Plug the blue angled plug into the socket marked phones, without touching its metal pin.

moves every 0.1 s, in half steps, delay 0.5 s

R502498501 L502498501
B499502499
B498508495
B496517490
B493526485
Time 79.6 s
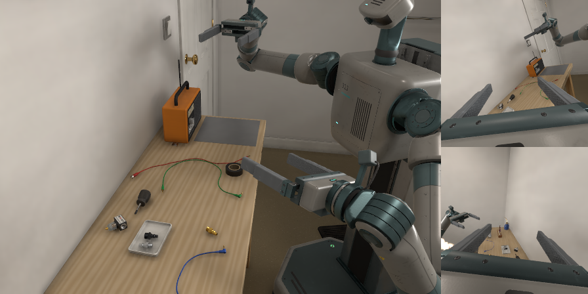C530 R496569534451507413413503550128e533617658 L521604415441507580579526556128e611667375

L507500492 B490534481
B489542477
B488548472
B486554468
B485559466
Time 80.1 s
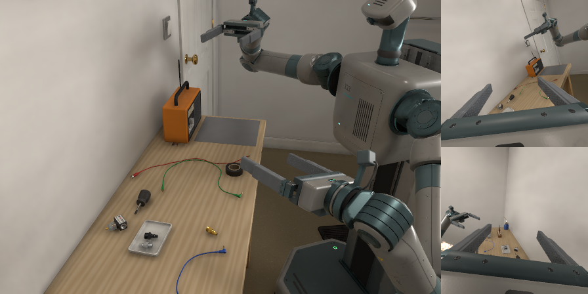C530 R498570533449507414414503551128e537617657 L521604414443508582580526554128e610667373

B484564464
R505498496 B484567462
B483569460
B483570460
B483570460
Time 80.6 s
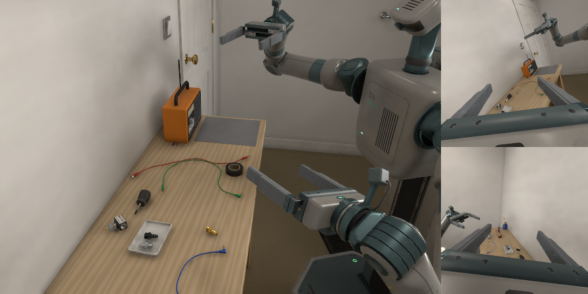C530 R514570524441507420420503560128e562617645 L525604403451507587585526546128e609667355

B483569460
B484566462
B484563464
B485558466
B487553469
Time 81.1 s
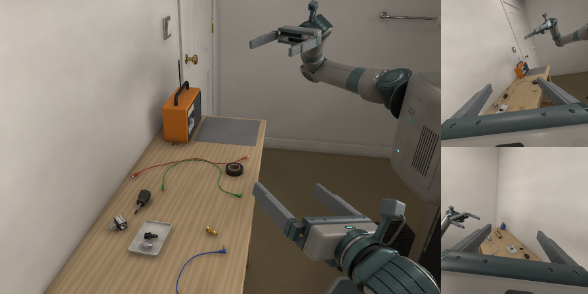C530 R534569509430507429429503570128e599617622 L528604387464507593591526533128e605667329

B488546473
B490539477
B492532482
B494524487
B495515491
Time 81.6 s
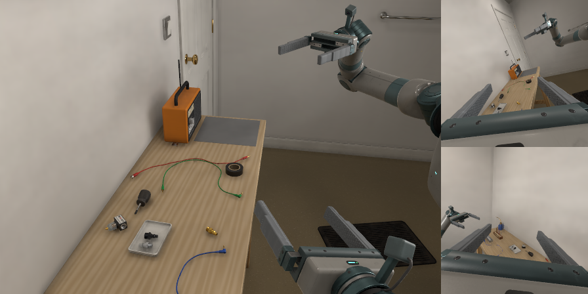C530 R551569492421507439439503579128e631617595 L528604373477507597594526521128e596667304

B498507496
hold
hold
hold
hold
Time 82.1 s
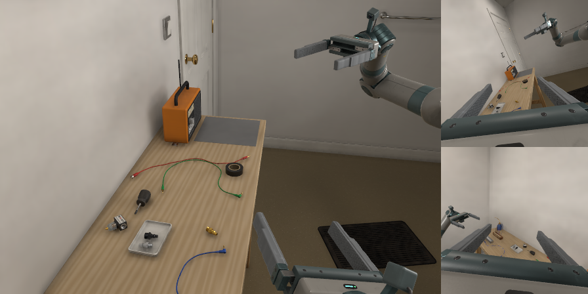C530 R558569482417507445445503583128e647617578 L527605365483507598596526514128e590667291

hold
hold
hold
R494510503498502496495 L497502521496500507495
R485522505497506494485 L492508546490500517484
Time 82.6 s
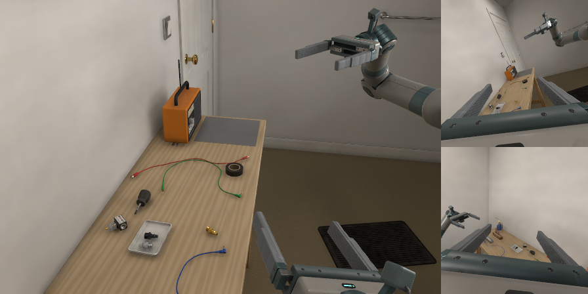C530 R559570483417507445445503584128e648617577 L527604365484507598596526514128e589667289

R473540510494510487500 L482518580483502529500
R465552512491514483490 L475526603475502539490
R459562516490516481500 L469536618467502546500e438486556
R458564517489516480490 L467544622459502548488e434476559
R457566519489518480500 L463554620450504550500
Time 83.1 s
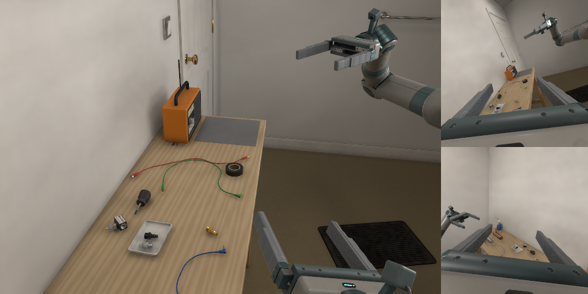C530 R558570483416508446446504584113e648617577 L527605366484508598595528514112e589667289

R459564520488518481489 L462562614445506551489
R460568518488520481500 L457568607439508550500
R461568519488520481490 L455574599434510550489
R461568519488520481500 L452578588431514548500
R460566521488520481489 L452582576427516546490
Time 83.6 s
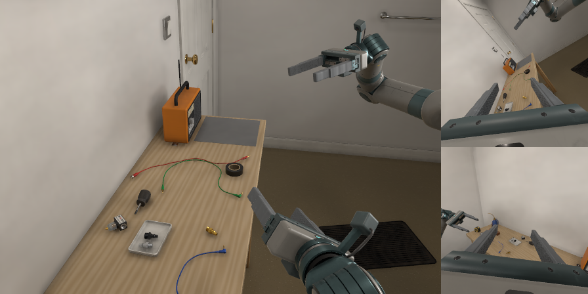C530 R550582486413515453455516588093e645622575 L521612388481523595584555503090e579665298

R462566522488520481500 L453582561425518542500
R462568522488522481489e472532484 L453582549424518539490
R464568523488522481500 L454582536422518536500
R464568523488524484489 L455582527421520533491
R465568524488524484500 L455580518420522528500
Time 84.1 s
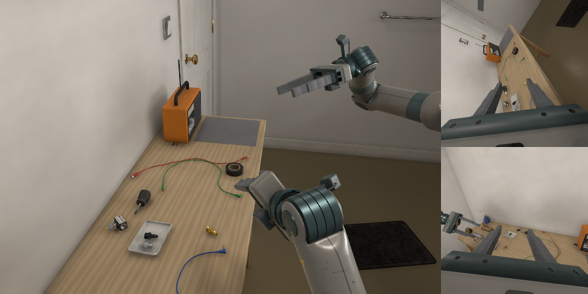C530 R541596490410523463470529591061e640628573 L511627409475555580559574468058e564654310

R466568522487524483488 L459580511419522525491
R467568525487524483500 L459578504418522522500
R468566523486524485495 L463574500420522519495e472442581
R475558520489522487500 L468562495430518513500e477444572
R480544514492518491500 L476546493446514510500e482448555
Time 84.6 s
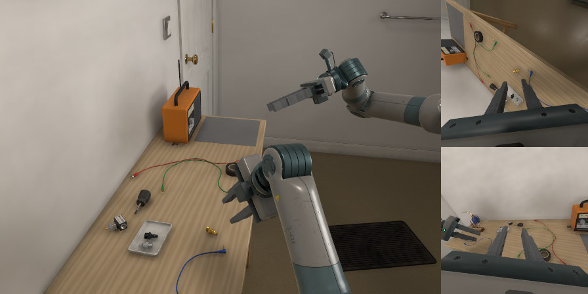C530 R533610495409532475489540591039e635635570 L502644419466582546533556424039e552641324

R491526508497512494500 L486526492466508506500e490466533
R496512502 L494512494
L499502495495502501500
hold
hold
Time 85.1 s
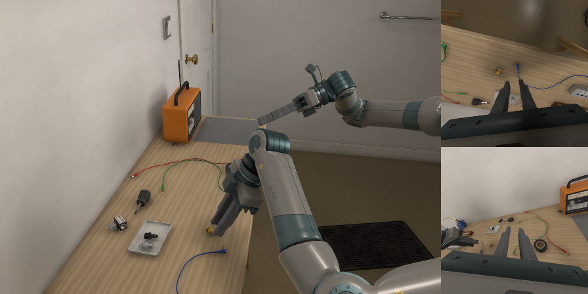C530 R526624500409540486508548587022e631643565 L493660421458591503515510402025e545628341

hold
hold
R502496497
R503494495 L504498498
hold
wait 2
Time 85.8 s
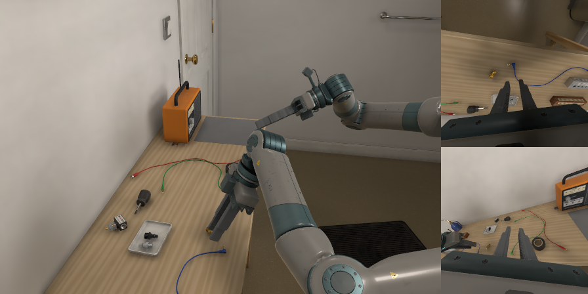C530 R525627501410542489512549586022e629645564 L492663420456590495512500401025e544624345

L502512497500502500500
L503526495500504500500
L502546492500506500500
L503556490500508500500
L502554492
L503546495
L501532498
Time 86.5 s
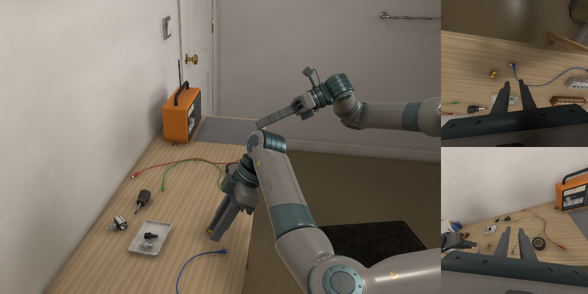C530 R525626501410542489512549586022e629645563 L492663420456590495512500401025e544624345

L503522499500502500500
L502512497
L502504497
hold
hold
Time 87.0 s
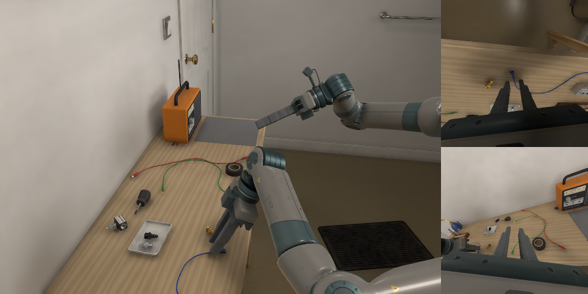C530 R525626500410542489512549586022e629645563 L492673419456590496508499400025e546630342

hold
L501498498502500501475
hold
hold
hold
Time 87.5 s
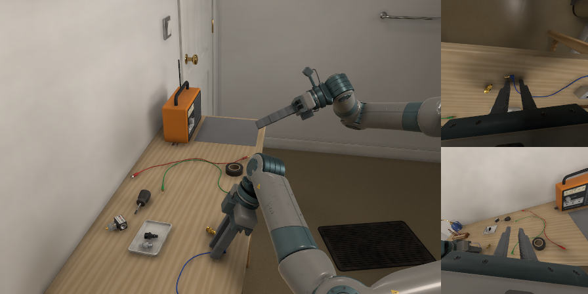C530 R525626501410542489512549586022e629645563 L492676419456590496507499400025e546632341

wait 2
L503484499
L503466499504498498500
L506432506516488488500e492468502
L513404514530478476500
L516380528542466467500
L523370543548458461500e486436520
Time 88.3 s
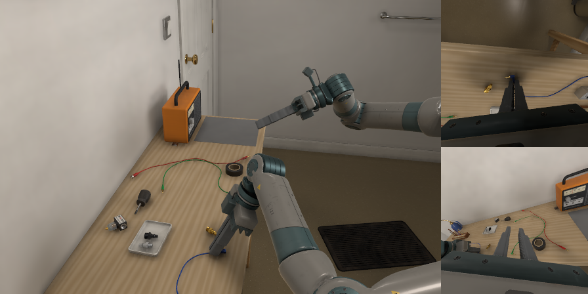C530 R525626501410542489512549586022e629645563 L492676419456590497507500400004e546633341

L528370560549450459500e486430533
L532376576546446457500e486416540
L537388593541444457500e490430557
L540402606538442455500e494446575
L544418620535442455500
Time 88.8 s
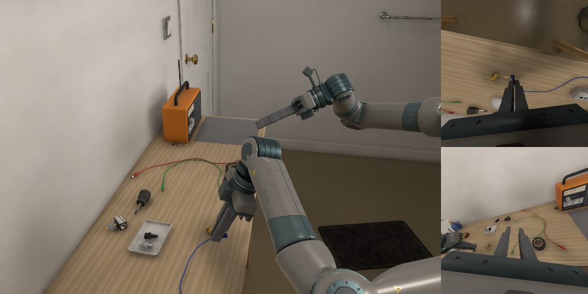C530 R525626501410542489512549586022e629645563 L493663421465594505517512402005e545627342

L546434628530442455500
L550452635526442455500
L550470637522444453500
L551488640521444452500
L549502639518446453500
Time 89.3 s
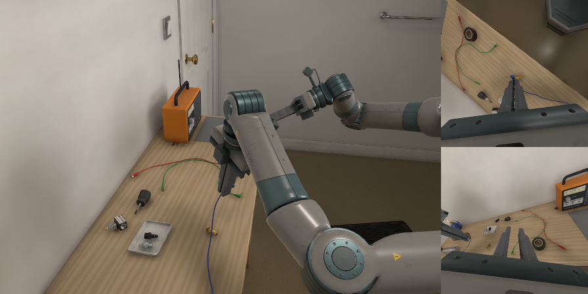C530 R525626501410542489512549586022e629645563 L499639437488596527558529424004e542612351

L548518638516448452500e526522596
L546528633514450452500e528522588
R504494493 L540532611511458460500e524524574
R503490490 L532528585509466468500
R503490490 L519518550507480481500
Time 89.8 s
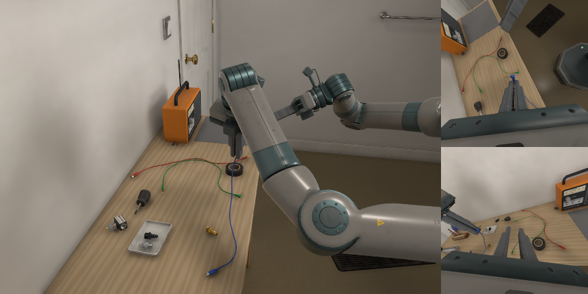C530 R525626501410542489513549586022e628645563 L509630465505590543590514459004e544610372

R502492492 L510508522503490490500
hold
hold
hold
hold
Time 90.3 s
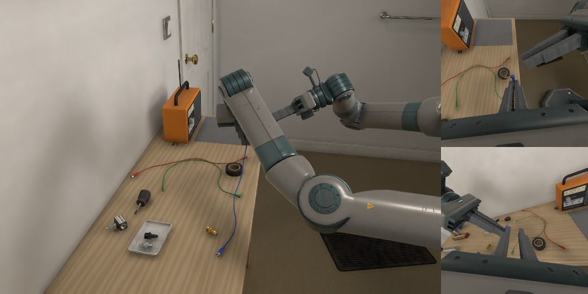C530 R525626500410542489512549586022e628645563 L517635491516583554599486491004e549614389

hold
hold
hold
hold
hold
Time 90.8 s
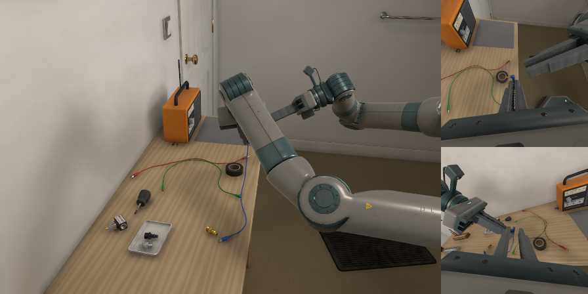C530 R525625500410542489512549586022e627645563 L518636494518581556598482495004e549616391

hold
hold
hold
hold
hold
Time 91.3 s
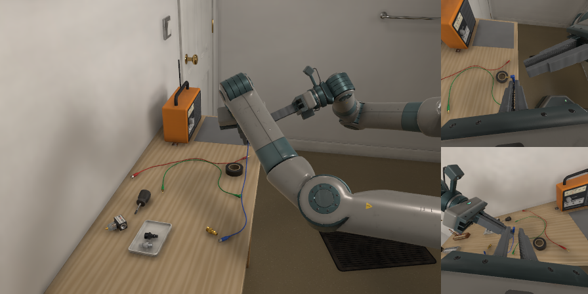C530 R525625500410542489512549586022e627645563 L518636494518581555598482495004e549615391

hold
R499498497500500500497
R490502497502500501500
R478506494504500500497
R464512491507500500500
